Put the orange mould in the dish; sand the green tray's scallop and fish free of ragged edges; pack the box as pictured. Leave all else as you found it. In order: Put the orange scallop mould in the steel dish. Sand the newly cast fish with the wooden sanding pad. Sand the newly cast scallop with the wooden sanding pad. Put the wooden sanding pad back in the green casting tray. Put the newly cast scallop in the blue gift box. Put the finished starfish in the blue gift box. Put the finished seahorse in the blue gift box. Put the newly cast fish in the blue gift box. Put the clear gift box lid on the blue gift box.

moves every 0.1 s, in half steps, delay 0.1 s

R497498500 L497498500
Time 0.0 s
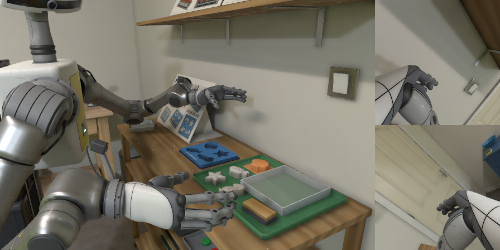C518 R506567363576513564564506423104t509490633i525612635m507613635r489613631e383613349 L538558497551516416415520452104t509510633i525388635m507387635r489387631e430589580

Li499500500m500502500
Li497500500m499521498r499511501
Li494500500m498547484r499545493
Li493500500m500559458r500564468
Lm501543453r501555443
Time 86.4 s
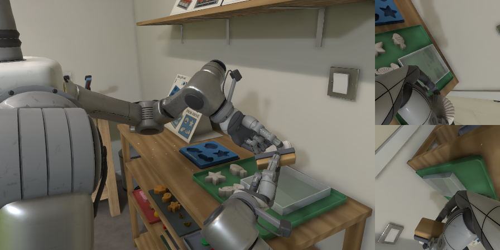C518 R550573396549441564523579556019t515528633i516578635m507549568r489546561e460625303 L553568407575537444481432429031t513482634i520418636m507451567r489454560e464567478

Rt513530490 L428518498t504466491
Rt513530490 L428518498t505466491
Rt513530490 L478506496t505466491e490512501
Rt513530489 L536492498e516496485
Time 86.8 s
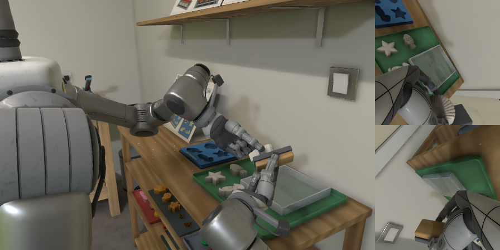C518 R549573396549440564524579556019t515528633i516578635m507549568r489546560e460624303 L542570408575536445480432429031t513482634i520418636m507451567r489454560e459570481

Rt513530490 L570482497
Rt513530490 L570480497
Rt513530490 L520492495
Rt513530490 L465506497
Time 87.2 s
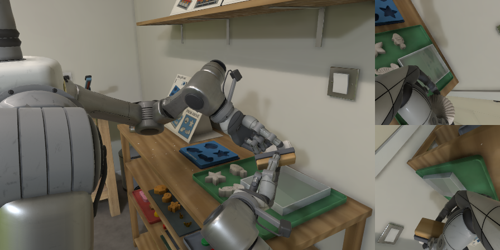C518 R550573396549441564523579556019t515528633i516578635m507549568r489546561e460624303 L554568407575537444481432429031t513482634i520418636m507451567r489454560e464567478

Rt513530490 L459494499
Rt513530490 L487472501
Rt513530489 L520460495
Rt513530489 L539460492t508465491
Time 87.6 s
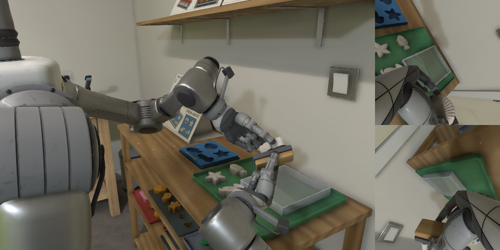C518 R549573396549440564523579556019t515528633i516577635m507549568r489546561e460624304 L550563407575536445480432429031t513482634i520419636m507451567r489454560e465565479

Rt513530489 L552456488
Rt513530489 L562452485t508465491
Rt513530490 L557456486t508465491e540470464
Rt513530490 L546466488t509465491i501535488e528480472
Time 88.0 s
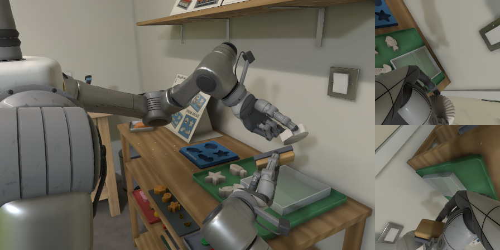C518 R549573396549440564523579556019t515528633i516578635m507549568r489546561e460624304 L563555404575537445481432429031t513482634i520419636m507451567r489454560e473557473

Rt513530490 L524480494t509465491
Rt513530489 Lt509465491
Rt513530489 Lt509465491i503534489
Rt513530490 Lt509465491
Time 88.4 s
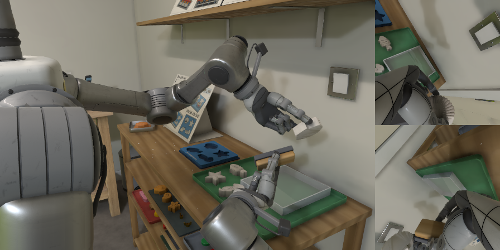C518 R549573396549440564523579556019t515528633i516577635m507549568r489546561e460624303 L566553403575537445481432429031t513482634i517418635m507451567r489454560e475555471

Rt513530490 L496500501t509465491
Rt513530490 L481508503t509465491
Rt512530490 L463520507501500499500t510465491
Rt512530490 L446530511503500500500t509465491
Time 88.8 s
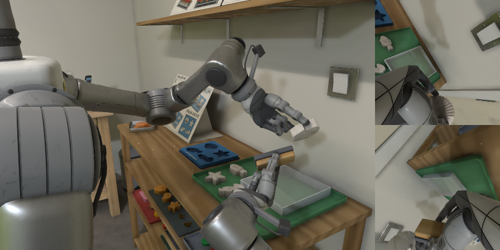C518 R549573396549440564523579556019t515528634i516577635m507549568r489546561e460624303 L563555404575537445480433429031t513482634i515418635m507451567r489454560e473557473

Rt512530490 L437534511t509465491
Rt512530489 L440532508503500500500t509465491
Rt512530489 L449528506t509465491
Rt512530489 L463522498t509465491
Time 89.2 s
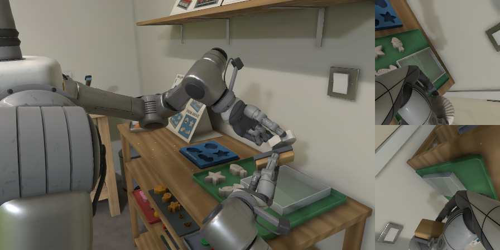C518 R549573396549440564523579556019t515528633i516577635m507549568r489546561e460624303 L551562406575537446480434427031t513482634i515418635m507451567r489454560e467563478

Rt512530490 L476518492500498500500t509465491
Rt512530490 L486512488t509465491
Rt512530490 L487510485499498499500t509465491
Rt512530490 L465510483493500498500t509465491
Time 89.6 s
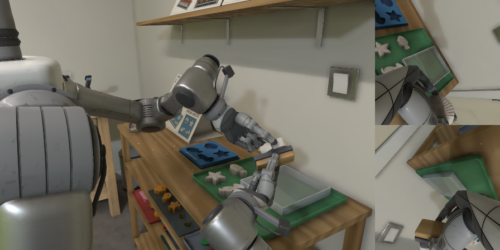C518 R549573396549440564523579556019t515528633i516577635m507549568r489546561e460624303 L548565405576537447481434427031t513482634i516418635m507451567r489454560e465565478

Rt512530490 L446510482489504499500t509465491e474538504
Rt512530490 L478498488490504501500t509466491
Rt512530490 L532488493t509466491
Rt512530490 L564482493t509466491i505535489
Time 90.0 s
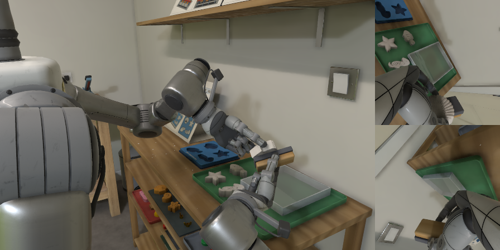C518 R549573395549440564523579556019t515528633i516578635m507549568r489546561e460624303 L545564403576533444480430432031t513482634i515418635m507451567r489454560e464568477

Rt512530490 L566484492t509466491
Rt512530490 L520494495t508466491
Rt512530490 L465508497500500497500t508466491
Rt512530490 L432516497t508466491
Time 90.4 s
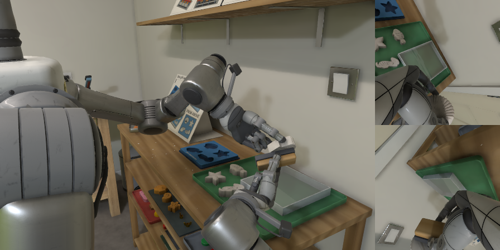C518 R549573395549440563523579556019t515528633i516578635m507549568r489546561e460624303 L550563402575533443480430432031t513482634i516418635m507451567r489454560e466567477

Rt511530490 L432518497t508466491
Rt511530490 L479508495t508466491
Rt511530490 L533494495t508466491e515496487
Rt511529490 L564484496t508466491e528486477
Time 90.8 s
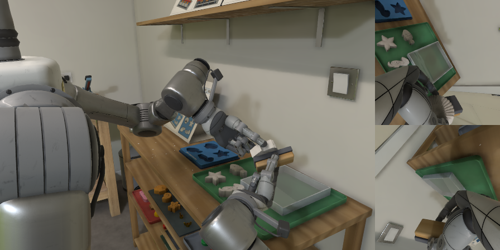C518 R549573395549440563523579556019t515528633i516578635m507549568r489546561e460624303 L545565403576533443479430432031t513482634i516418635m507451567r489454560e464568478

Rt511529490 L565482495t508466491
Rt511530490 L517494495t508465491
Rt511530490 L465508497t508465491
Rt511530490 L434518498t508466491
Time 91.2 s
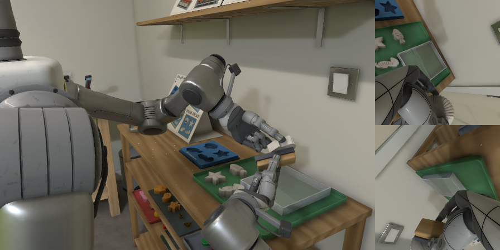C518 R549573395549440563523579556019t515528633i516578635m507549568r489546561e460624303 L550564402576533443480430432031t513482634i516418635m507451567r489454560e466567476

Rt511529490 L432518497t508466491
Rt511529490 L479506495t508466491
Rt511530490 L533492495t508466491
Rt511529490 L563484495t508466491
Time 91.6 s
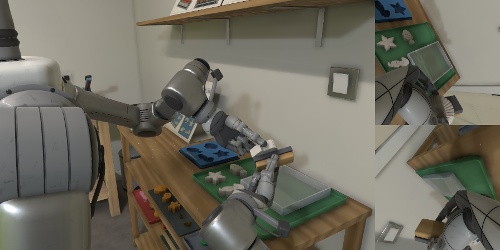C518 R549573395549440563523579556019t515528633i516578635m507549568r489546561e460624303 L545564403576533443479430432031t513482634i516418635m507451567r489454560e464568478

Rt511529490 L565484495t508466491
Rt511529490 L520494495t508466491e511500488
Rt511530490 L465508497t508466491
Rt511530490 L432516497t508466491
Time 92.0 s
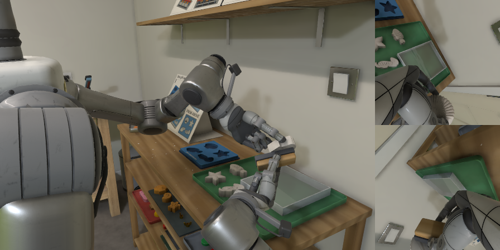C518 R549573395549440563523579556019t515528633i516578635m507549568r489546561e460624303 L550564402575533443480430432031t513482634i516418635m507451567r489454560e466567476

Rt511529490 L432518497t508466491
Rt511529490 L478508496t508466491
Rt511529490 L531494496t508466491
Rt510529490 L563484495t508466491
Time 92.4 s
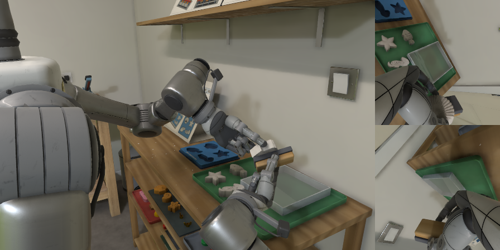C518 R549573395549440564523579556019t515528633i516578635m507549568r489546561e460624303 L545565403576533443479430432031t513482634i516418635m507451567r489454560e464568478

Rt510529490 L565482495t508466491
Rt510529490 L520494495t508466491
Rt510530490 L465508497t508466491e486520502
Rt510529490 L432516497t508466491
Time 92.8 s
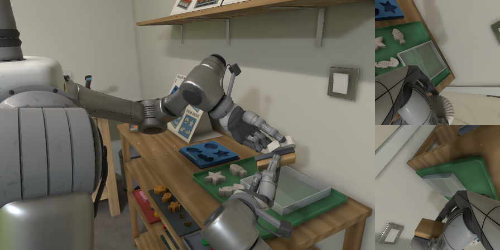C518 R549573395549440563523579556019t515528633i516578635m507549568r489546561e460624303 L550564402575533443480430432031t513482634i516418635m507451567r489454560e466567476

Rt510529490 L432518497t508466491
Rt510529490 L479508495t508466491
Rt510529490 L534494496t508466491
Rt510529490 L564484496t508466491
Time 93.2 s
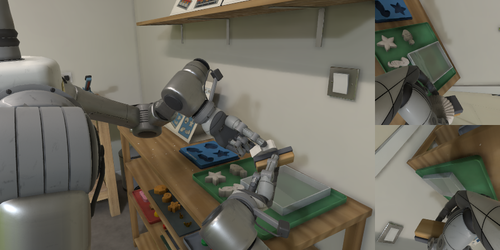C518 R549573395549440564523579556019t515528633i516578635m507549568r489546561e460624303 L545565403576533443479430432031t513482634i516418635m507451567r489454560e464568478

Rt510529490 L565482495t508466491
Rt510529490 L519494494t508466491
Rt510529490 L468506497
Rt510529490 L464504511506500500500
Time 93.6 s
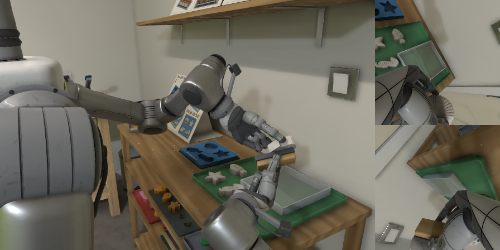C518 R549573395549440563523579556019t515528633i516578635m507549568r489546561e460624303 L550563402575533443480430432031t513482634i516418635m507451567r489454560e466566477

Rt510529490 L492494524511500503500
Rt510530490 L524482521511500503500
Rt510530490 L542474508507500502500e525472489
Rt510530490 L554462494e535470476
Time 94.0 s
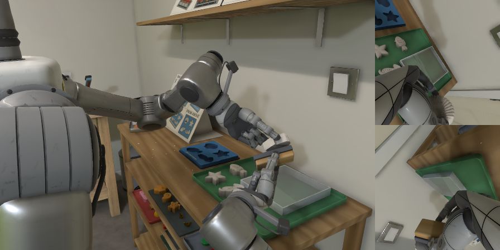C518 R549573396549440564523579556019t515528634i516577635m507549568r489546561e460624304 L553561406575538445481434427031t513482634i516418635m507451567r489454560e468561477

Rt510530490 L560456486e541464468
Rt510530490 L556460487e535466471
Rt510530490 L544468490e528474475
Rt510530490 L523480496
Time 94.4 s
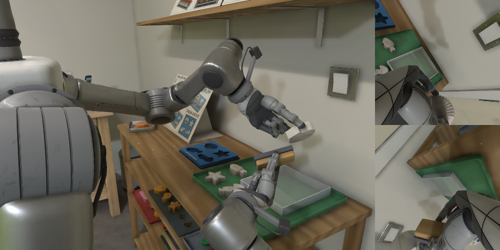C518 R549573396549440564523579556020t515528634i516577635m507549568r489546561e460624304 L565554403574539446481434427031t513482634i516418635m507451567r489454560e475554471

Rt510530490
Rt510530490
Rt510530490 L496498501
Rt510530490 L494500500
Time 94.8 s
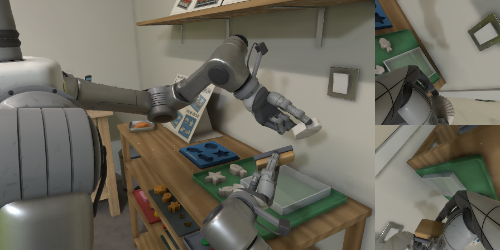C518 R549573396549440564523579556020t515528634i516577635m507549568r489546561e460625304 L566553403575538446481434427031t513482634i516418635m507451567r489454560e476554471

Rt510530490 L477508502497498497500
Rt510530490 L456516505493494493500
Rt510530490 L443522506491492490500
Rt510530490 L439526504489492491500
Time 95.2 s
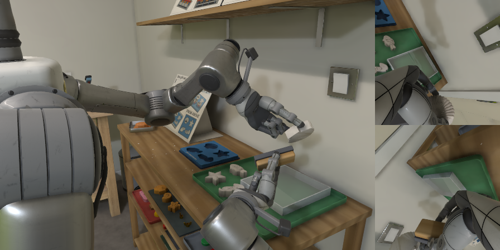C518 R549573396549441564523579556020t515528634i516577635m507549568r489546561e460625304 L559556404578533447480432429031t513482634i516418635m507451567r489454560e472560474

Rt510530490 L450524499490494492500
Rt509530490 L469518493
Rt509530490 L482516489
Rt509530490 L484516488
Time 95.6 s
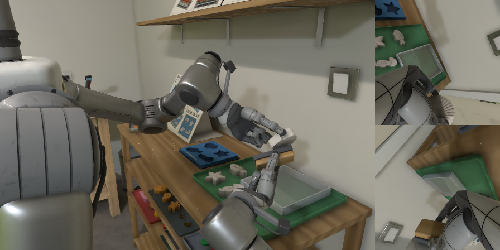C518 R549573396549440564523579556020t515527634i516577635m507549568r489546561e460625304 L552560403581528448480430432031t513482634i516418635m507451567r489454560e467566475

Rt509530490 L467518490e486524499
Rt509530490 L451516496
Rt509530490 L482502498
Rt509530490 L528490499
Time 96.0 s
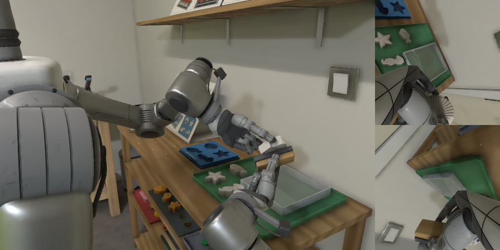C518 R549573396549440564523579556020t515528634i516577635m507549568r489546561e460624303 L546563402581528448480430432031t513482634i516418635m507451567r489454560e465569476

Rt509530490 L561482499
Rt509530490 L562482498
Rt509530490 L517492498
Rt509530490 L463506498
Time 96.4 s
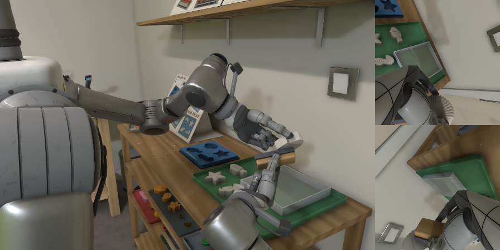C518 R550573396549440563523579556020t515528634i516577635m507549568r489546561e460624303 L557560402580528448480430432031t513482634i516418635m507451567r489454560e469565474

Rt509530490 L432516499
Rt509530490 L433516501
Rt509530490 L480506499e490514501
Rt509530490 L531492499
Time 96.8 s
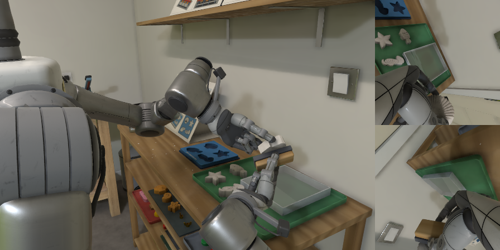C518 R549573396549440564523579556019t515528634i516577635m507549568r489546561e460624303 L547563402581528448480430432031t513482634i516418635m507451567r489454560e465569476

Rt509530490 L560484497
Rt509530490 L560482497
Rt509530490 L514492498
Rt509530490 L462506499
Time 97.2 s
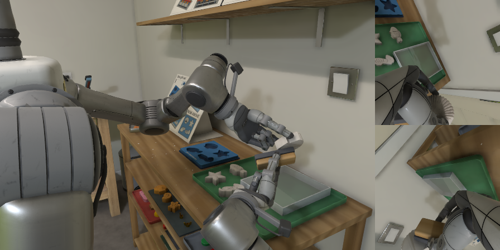C518 R549573396549440563523579556020t515528634i516577635m507549568r489546561e460624303 L557560402580528448480430432031t513482634i516418635m507451567r489454560e469565473

Rt509530490 L432516499
Rt509530490 L433516501
Rt508530490 L479506497
Rt508530490 L530492497e512498486
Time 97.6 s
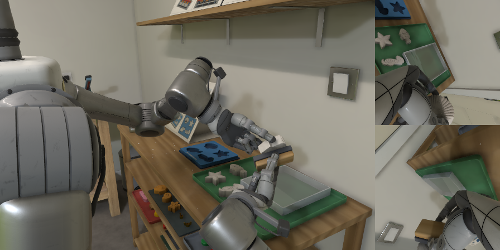C518 R549573396549440564523579556019t515528634i516577635m507549568r489546561e460624303 L547563402581528448480430432031t513482634i516418635m507451567r489454560e465568476

Rt508530490 L560484497
Rt508530490 L560482497
Rt508530490 L516492499
Rt508530490 L463506501
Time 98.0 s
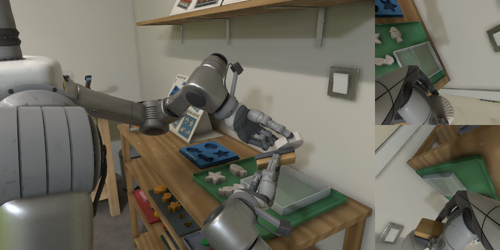C518 R549573396549440563523579556020t515528634i516577635m507549568r489546561e460624303 L557560402580528448480430432031t513482634i516418635m507451567r489454560e469565473

Rt508530490 L432516499
Rt508530490 L432518499
Rt508530490 L479506497
Rt508530490 L531492499
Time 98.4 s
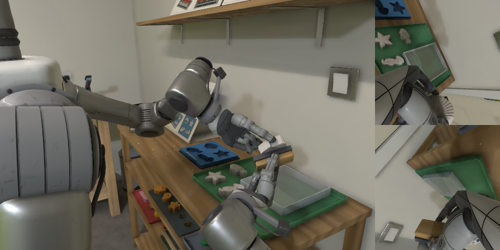C518 R549573396549440564523579556020t515528634i516577635m507549568r489546561e460624303 L547563402581528448480430432031t513482634i516418635m507451567r489454560e465568476

Rt508530490 L560484497
Rt508530490 L560482497
Rt508530490 L514492498e508502490
Rt508530490 L463506501
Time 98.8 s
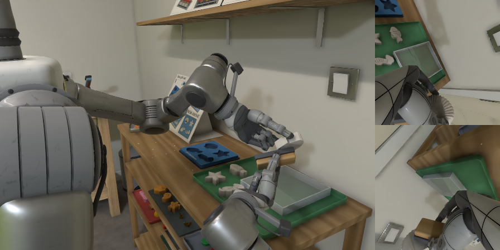C518 R549573396549440563523579556020t515528634i516577635m507549568r489546561e460624303 L557560402580528448480430432031t513482634i516418635m507451567r489454560e469565473

Rt508530490 L432516499
Rt508530490 L432516499
Rt508530490 L477506499
Rt508530490 L531492499
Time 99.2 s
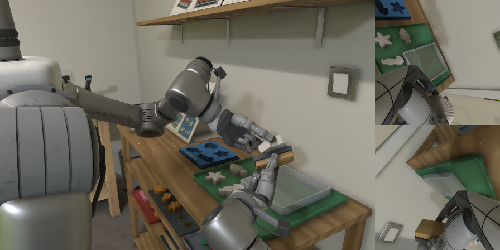C518 R549573396549440564523579556020t515528634i516577635m507549568r489546561e460624303 L547563402581528448480430432031t513482634i516418635m507451567r489454560e465568476

Rt508530490 L560484497
Rt508530490 L558482499
Rt508530490 L513494499
Rt508530490 L462506499
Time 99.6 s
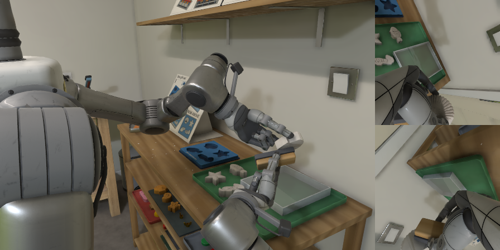C518 R549573396549440564523579556020t515528634i516577635m507549568r489546561e460624303 L557560402580528448480430432031t513482634i516418635m507451567r489454560e469565474

Rt508530490 L432516499e472528514
Rt508530490 L433516501e471530513
Rt507530490 L479506500
Rt507530490 L530492497
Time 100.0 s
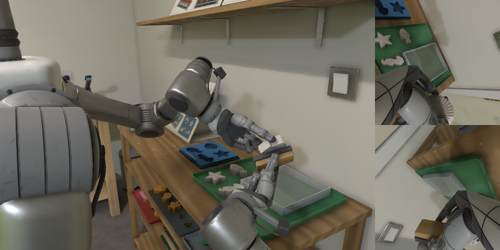C518 R549573396549440564523579556020t515528634i516577635m507549568r489546561e460624303 L547563402581528448480430432031t513482634i516418635m507451567r489454560e465569476

Rt507530490 L560484497
Rt507530490 L560482497
Rt507530490 L514494498
Rt507530490 L466504501
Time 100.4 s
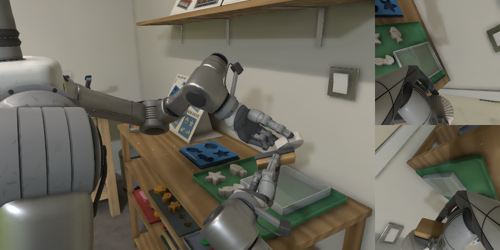C518 R549573396549440564523579556020t515528634i516577635m507549568r489546561e460624303 L557560402580528448480430432031t513482634i516418635m507451567r489454560e469565473

Rt507530490 L461500508
Rt507530490 L491484514
Rt507530490 L519478512501500501500
Rt507530490 L532474509504502504500
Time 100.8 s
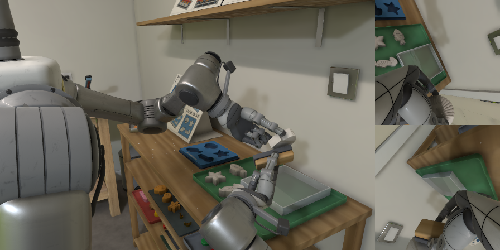C518 R549573396549440564523579556020t515527634i516577635m507549568r489546561e460624304 L554558404580528448480430431031t513482634i516418635m507451567r489454560e468564475

Rt507530490 L541472501508506506500
Rt507530490 L548470494511508509500e535458479
Rt507530490 L543474494511508509500
Rt507530490 L531480496508506506500
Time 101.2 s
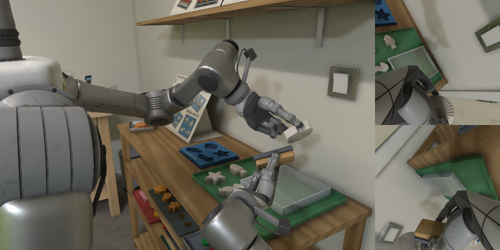C518 R549573396549440564523579556020t515527634i516577635m507549568r489546561e460624304 L564554403575537446481434428031t513482634i516418635m507451567r489454560e475555472

Rt507530490 L516488499
Rt507530490 L504494502
hold
hold
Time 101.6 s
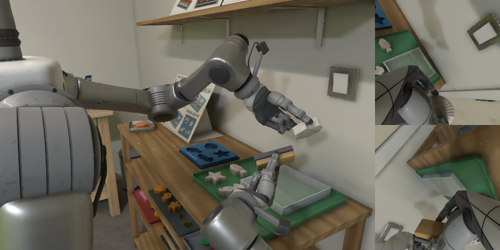C518 R549573396549440564523579556020t515527634i516577635m507549568r489546561e460624304 L567552403574539446481435427031t513482634i516418635m507451567r489454560e476553471

L476508503492500497500
L454520506483500493500
L439526510479500492500
L437526508479500492500
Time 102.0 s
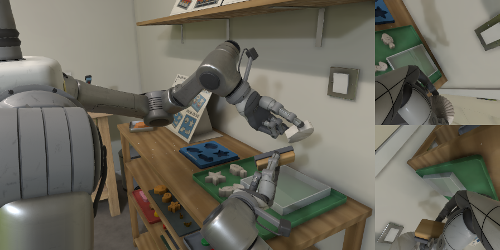C518 R549573396549441564523579556020t515527634i516577635m507549568r489546561e460624303 L559556404576531442478429433031t513482634i516418635m507451567r489454560e470561475

L452524500483500493500
L469520493489500497500t505466491i505535489
L481516488
L481516488e492522494
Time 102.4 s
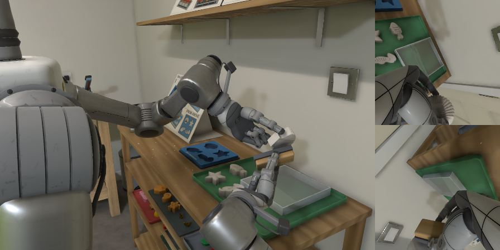C518 R549573396549441564523579556020t515527634i516577635m507549568r489546561e460624304 L552560403577523440476424440031t513482634i517418635m507451567r489454560e463570477

L464516492
L452514498
L487502498
L536488498
